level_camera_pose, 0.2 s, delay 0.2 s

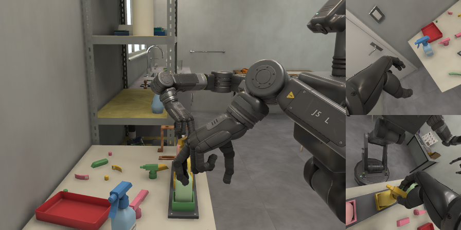R 42 362 1011, 0 100 -1, 70 -1 -72, 20, tips 15 29 124, 24 64 125, 6 64 125, -10 41 66, -21 39 60. L 68 272 526, 0 100 0, 100 0 -2, 68, tips 15 -5 124, 24 -88 125, 6 -89 125, -10 -40 66, -22 -39 59. Base. Camera 564, 0 26 97, 100 0 0
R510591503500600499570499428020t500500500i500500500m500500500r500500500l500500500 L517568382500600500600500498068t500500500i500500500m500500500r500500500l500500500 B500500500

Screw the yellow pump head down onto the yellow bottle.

R510592503500600499554499416000t500508498i499493499m500493498r500500498l500500499 L517568381500600500600500498068r500500499
